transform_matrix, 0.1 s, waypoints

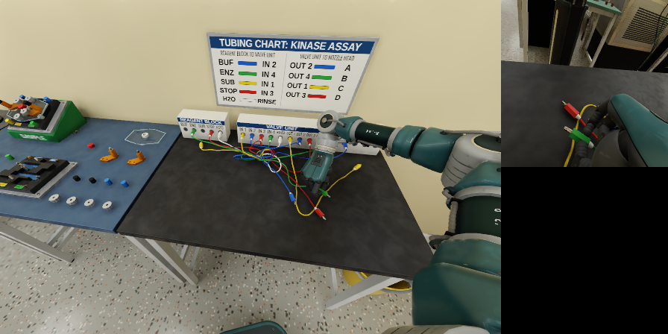R 438 -316 29, -22 -16 -96, -57 82 -1, 1, tips 19 35 107, 18 57 108, 6 45 62, -11 43 55, -22 42 50. Base. Head -12 46. Camera 132 -21 528, 68 -14 -72, -20 -98 0
matrix: -0.789 -0.573 -0.223 0.438 -0.549 0.819 -0.165 -0.316 0.277 -0.007 -0.961 0.029; gripper: 0.001; thumb: 0.019 0.035 0.107; index: 0.018 0.057 0.108; middle: 0.006 0.045 0.062; ring: -0.011 0.043 0.055; little: -0.022 0.042 0.050
base: 0.000 0.000 0.000
head: -0.202 0.804

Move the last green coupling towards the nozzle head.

matrix: -0.737 -0.643 -0.207 0.467 -0.621 0.766 -0.170 -0.338 0.268 0.004 -0.963 0.020; gripper: 0.000; thumb: 0.021 0.051 0.098; index: 0.022 0.043 0.098
head: -0.208 0.804
